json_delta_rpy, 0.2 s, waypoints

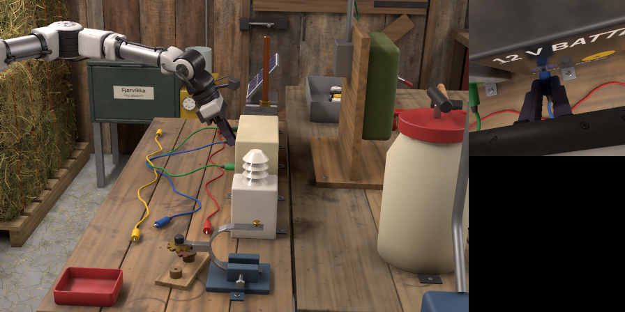R 890 175 58, 49 -2 -87, -5 -100 0, 14. Camera 917 -1413 605, -1 94 -35, 100 2 1

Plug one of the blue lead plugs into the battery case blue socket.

{"arm": {"position": {"x": 9.3, "y": 0.1, "z": -0.6}, "rotation": {"roll": -0.1, "pitch": -0.6, "yaw": 0.3}, "grip": 0.00}}
